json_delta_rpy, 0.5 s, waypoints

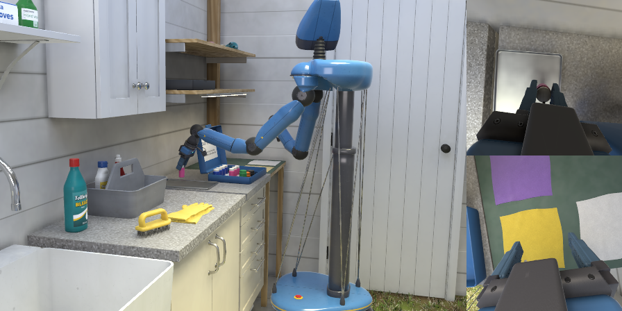R 449 -465 112, 43 0 -90, 0 -100 0, 94. L 739 203 91, 44 -5 -90, -10 -99 0, 30. Base. Camera -253 2765 538, 26 -96 -14, -96 -26 1

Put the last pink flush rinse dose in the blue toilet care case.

{"right": {"position": {"x": -0.2, "y": 0.1, "z": 0.1}}, "left": {"position": {"x": -100.4, "y": -3.6, "z": 16.0}, "rotation": {"roll": 0.0, "pitch": 0.2, "yaw": 0.0}, "grip": 0.25}, "base": {"forward": -0.1, "left": 0.2, "turn_left": 0.0}}
